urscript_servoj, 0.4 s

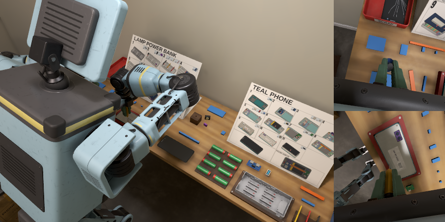R joints 113 7 -106 107 88 -73 21, 363 34 106, 0 1 -100, 98 -20 0, 13. L joints 58 69 -55 130 46 -75 59, 434 318 86, 43 0 -90, 0 -100 0, 10. Torso joints 455. Base. Camera -218 -632 1075, 54 40 -75, 59 -81 -1
servoj([1.9792, 0.1243, -1.8533, 1.8591, 1.5383, -1.2806, 0.3677]) # right
rq_move(224) # right
servoj([1.0166, 1.2096, -0.9630, 2.2676, 0.8006, -1.3061, 1.0235]) # left
rq_move(231) # left
set_torso([0.455])
set_base([0.000, 0.000, 0.0000])

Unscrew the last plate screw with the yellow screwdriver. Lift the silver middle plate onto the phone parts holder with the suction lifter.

servoj([1.9870, 0.2392, -1.8615, 1.9576, 1.5177, -1.2882, 1.2841]) # right
rq_move(255) # right
servoj([1.0210, 1.2115, -0.9596, 2.2716, 0.8039, -1.3100, 1.0240]) # left
rq_move(255) # left
set_torso([0.453])
set_base([0.000, 0.000, 0.0003])
